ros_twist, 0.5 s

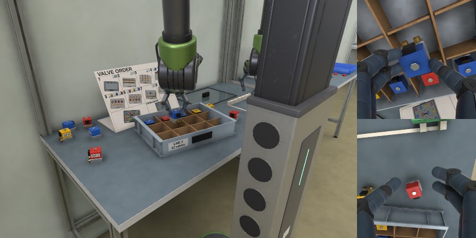R 288 -510 151, 0 0 -100, -100 0 0, 44, tips 0 -31 146, 12 30 147, -12 30 147. L 390 -75 119, -1 -4 -100, 64 77 -3, 34, tips 0 25 145, 12 -28 146, -12 -25 147. Base. Camera -319 583 512, 66 -63 -41, -69 -73 1

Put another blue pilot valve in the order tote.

right_twist: {linear: {x: 0.000, y: 0.000, z: 0.000}, angular: {x: 0.00, y: 0.00, z: 0.00}}
right_gripper: {position: 0.043}
right_thumb: {thumb_x: 0.000, thumb_y: 0.000, thumb_z: 0.000}
right_index: {index_x: 0.000, index_y: 0.000, index_z: 0.000}
right_middle: {middle_x: 0.000, middle_y: 0.000, middle_z: 0.000}
left_twist: {linear: {x: -0.001, y: 0.000, z: -0.092}, angular: {x: 0.00, y: 0.00, z: 0.00}}
left_gripper: {position: 0.019}
left_thumb: {thumb_x: 0.000, thumb_y: 0.000, thumb_z: 0.000}
left_index: {index_x: 0.000, index_y: 0.000, index_z: 0.000}
left_middle: {middle_x: 0.000, middle_y: 0.000, middle_z: 0.000}
cmd_vel: {linear: {x: 0.000, y: 0.000}, angular: {z: 0.000}}
